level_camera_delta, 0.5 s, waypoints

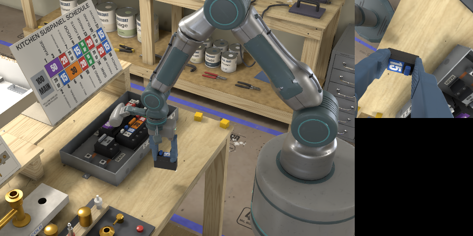R -68 1086 1179, -1 100 0, -97 -1 23, 45. Base. Camera 2065, 0 62 79, 100 0 0

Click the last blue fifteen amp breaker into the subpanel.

R477466627501385500497 B500500500
